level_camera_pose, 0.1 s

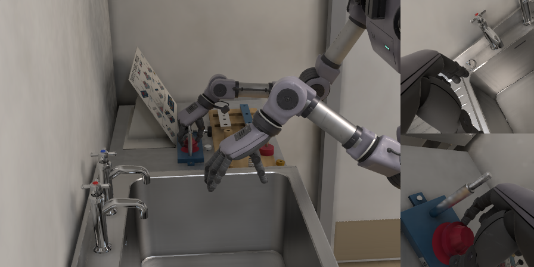R -66 873 1944, -12 98 15, -90 -4 -43, 32, tips 15 12 124, 23 73 125, 5 45 62, -12 43 56, -28 41 51. L 63 630 1188, 0 100 0, 100 0 4, 96, tips 15 12 123, 26 -105 124, 5 -106 125, -16 -106 122, -40 -102 103. Base. Camera 923, -1 40 92, 100 3 0
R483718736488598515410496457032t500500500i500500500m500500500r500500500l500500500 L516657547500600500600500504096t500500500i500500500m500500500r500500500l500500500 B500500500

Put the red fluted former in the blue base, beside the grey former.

R483720736488598515410496457016t503518498i499485497m500499500l500499501
